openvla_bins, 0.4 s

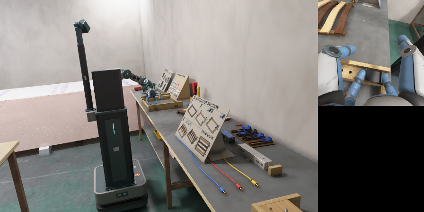R -45 -42 2184, 28 73 -63, -84 50 22, 93, tips 0 -62 157, 93 0 158, 0 50 158, -33 0 159. Base. Camera 597, -7 -97 -25

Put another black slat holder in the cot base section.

128 129 128 128 128 128 125 128 128 128 128 128 128 128 135 129 118 128 129 128 128 128
